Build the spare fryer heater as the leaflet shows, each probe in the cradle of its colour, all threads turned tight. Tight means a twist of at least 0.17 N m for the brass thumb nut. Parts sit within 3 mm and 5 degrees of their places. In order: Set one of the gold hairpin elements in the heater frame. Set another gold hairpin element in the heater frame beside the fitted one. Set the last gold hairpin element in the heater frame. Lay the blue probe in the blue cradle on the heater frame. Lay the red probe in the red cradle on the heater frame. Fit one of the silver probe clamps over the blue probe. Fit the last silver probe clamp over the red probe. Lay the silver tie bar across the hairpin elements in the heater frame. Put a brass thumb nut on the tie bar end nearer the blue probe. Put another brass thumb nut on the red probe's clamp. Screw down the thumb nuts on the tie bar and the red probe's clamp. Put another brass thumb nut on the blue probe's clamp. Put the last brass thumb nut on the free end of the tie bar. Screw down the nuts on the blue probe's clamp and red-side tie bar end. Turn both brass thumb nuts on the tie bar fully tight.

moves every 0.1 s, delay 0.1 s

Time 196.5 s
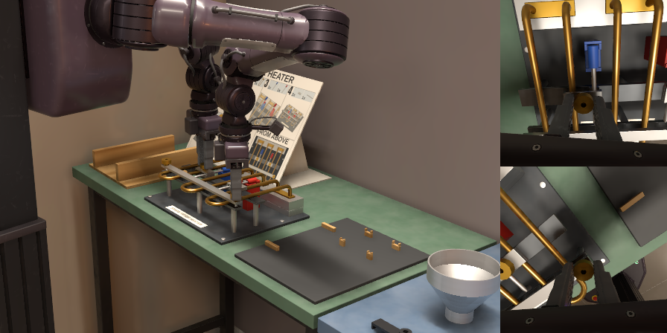C518 R492645640501600500485500401023e528550582 L473645691500600500527500404024e420526712

R499499499500558500500e500500501 L498499499500558500500e501501499
R499499499500558500500e500495503 L498499499500558500500e501502499
R499499499500558500500 L498499499500558500500e501503500
R499499499500558500500 L499499499500558500500e500504501
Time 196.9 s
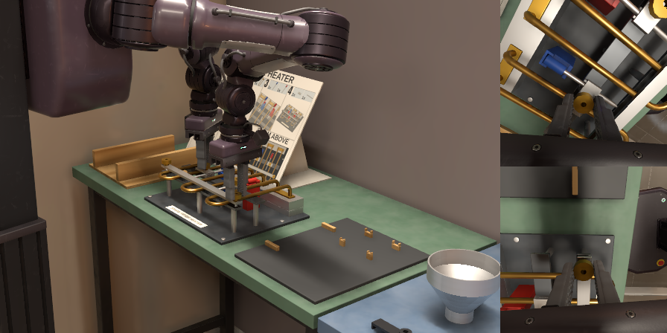C518 R492645640500600500419500441023e528550582 L473645691500600500452500413024e420526712

R499499499500557500500e500497502 L499499499499558500500e501501499
R499499499500558500500 L499499499499559500500e502499498
R499499499500545500500 L498499499500545500500
R499499499500521500500 L498499499500521500500
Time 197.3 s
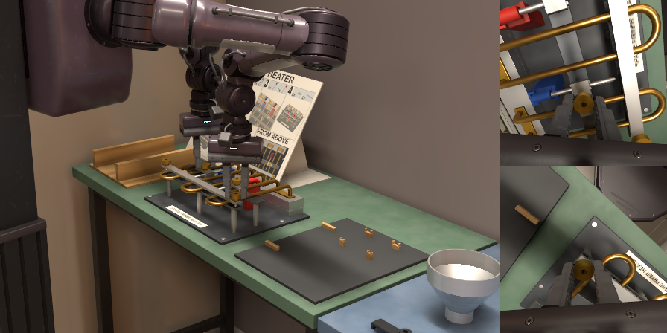C518 R492645640500600500403500526023e528550582 L473645691500600500401500483024e420526712

hold
hold
L499499500500514500500
L499499500500526500500
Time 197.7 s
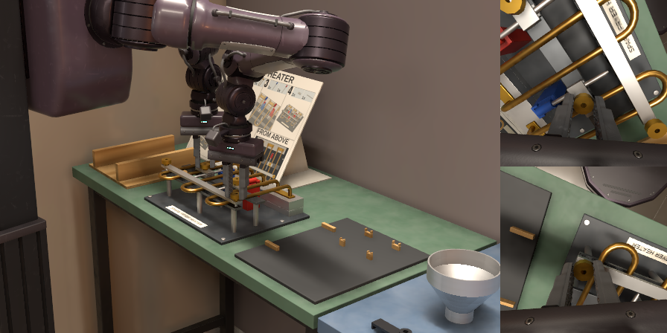C518 R492645640500600500410500544023e528551581 L473645690500600499400500501023e421525711

L499499500500518500500
L499499500500506500500
hold
hold
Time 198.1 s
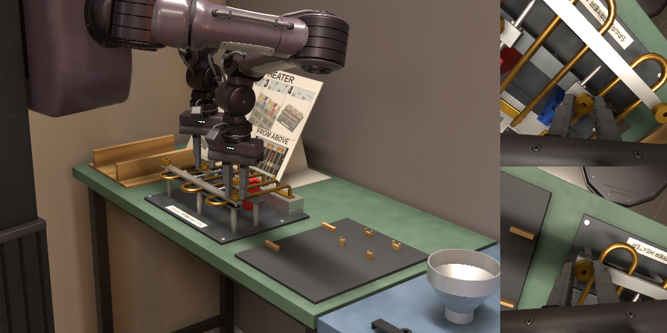C518 R492645640500600500410500544023e528551581 L473645690500600499403500525024e422523709

R499499499500499500510 L499499500501500500510
L499499500501500500509
hold
hold
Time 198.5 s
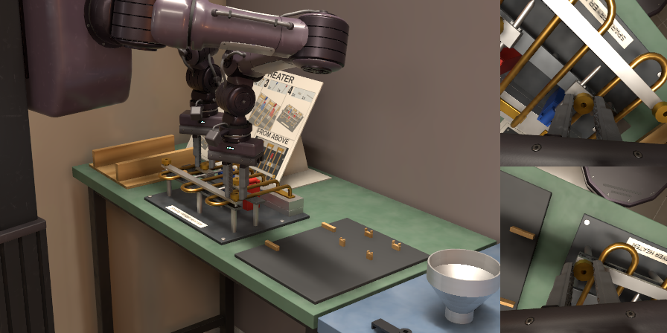C518 R492645640500600500410500543023e528551581 L473645690500600500403500525024e422523709

hold
hold
R498499500500486500500e501495503 L498495500500488500500
R498499500500463500500 L498489500500465499500
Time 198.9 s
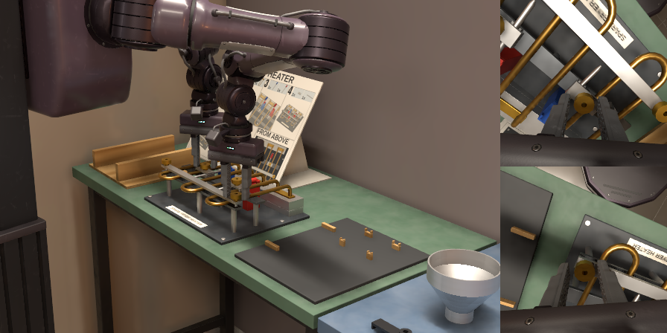C518 R492645639500600500408500540033e528551581 L473645690499600500403499523033e422523709

R498499501500447500500 L496485500500451499500
R498499500500442500500e500493505 L491484501500447500500
R499499500500442500500 L485487504500446500500
R499499500500442500500 L479494506500446500500
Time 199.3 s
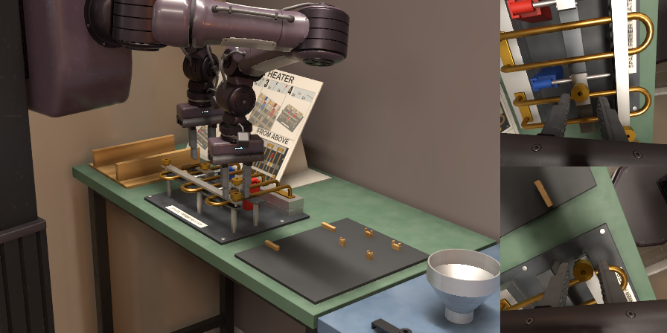C518 R492645640500600500412500453033e528547583 L470638691500600500418500442033e414525716

R499499500500442500500e500493505 L475499506500446500500
R499499500500443499500 L474500506500446500500
R498499500500442499500e501491506 L474499507500446500500
R498499500500442500500 L474499507500447500500
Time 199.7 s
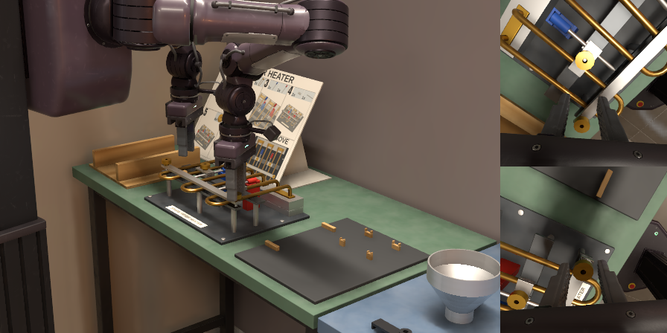C518 R492645640501600500471500404033e528545584 L461638694500600500478500402033e405530722

R499499500500442500500e500491505 L474502506500446500500
R499500499500442500500 L477505506500446500500
R499500500500442500500e500490505 L484508504500446500500e484514505
R500499500500442500500 L492511501500446501500e494516503
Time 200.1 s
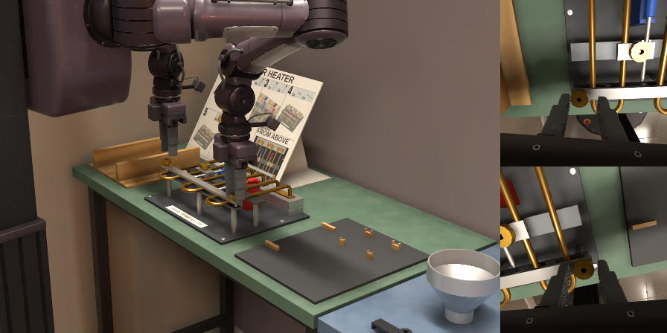C518 R492645640500600500557500418033e528541586 L451639697500600500558500418033e393535728

R500499500500443500500 L498511500500447500500e499517500
R499500499501443500500 L499511499500446500500e499515500
R499499499500442500500e500495501 L499508499500446500500
R499499499500442500500e500501501 L499503499500447500500
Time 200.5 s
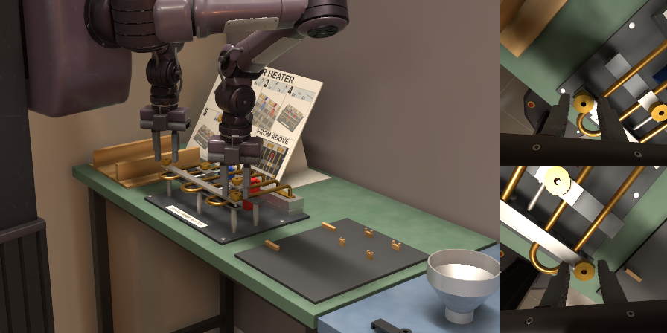C518 R492645640500600501600500493033e528537588 L450645697500600500599500488033e391542729

R499500499500442500500 L499500500501446500500
R499500499500442500500e500502500 L499500499500446500500
R499499500500442500500 L499499499500446500500
R499499499500442500500 L499499499500446501500e501506499
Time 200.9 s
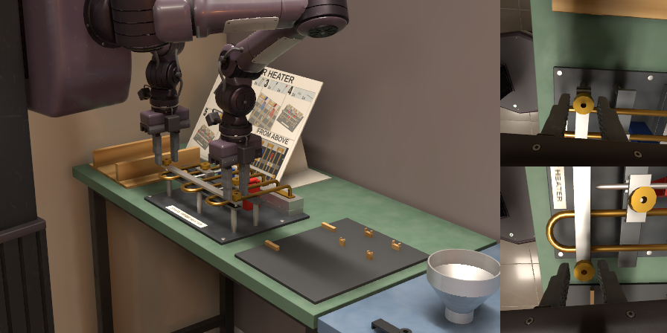C518 R492645640500600500568500573033e528536588 L449645697500600500576500565033e389548729

R499499499500442500500 L500499500500446500500e503499499
R499500500500442500500 L499500500500446500500
R500499500500456500500 L499500499500459500500e499504500
R499499499500479500500 L499499499500481500500
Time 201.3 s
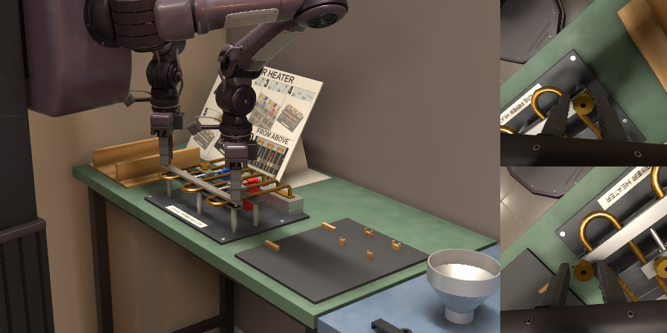C518 R492645640500600500488500599033e527533591 L449645698500600500505500600033e388550728

R499499499
hold
hold
R499500499500500500467 L499500500500500500467
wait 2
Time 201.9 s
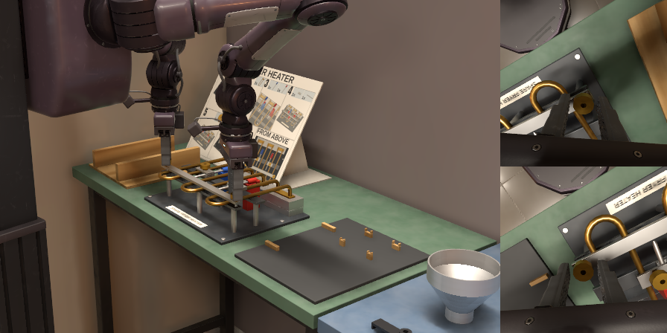C518 R492645640499600500477500597033e527532591 L450645698500600500495500600033e388550729

hold
L500499499
hold
hold
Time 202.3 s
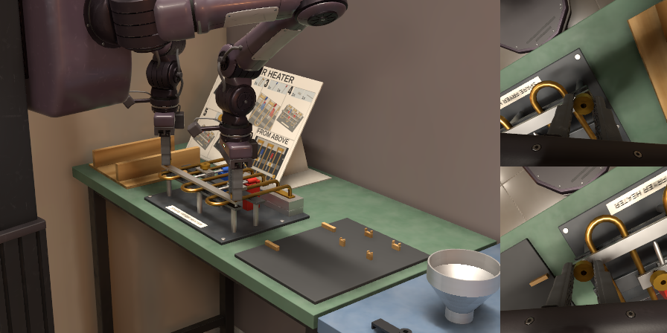C518 R492645640500600500478500597024e527532592 L449645697499600500495500600024e388550728

hold
R499499500500514500500 L500499500500512500500
R499499500500537500500 L500499500500533500500
R499499500500553500500 L500499500500547499500
R499499499500558500500 L500499500500551499500e505488500
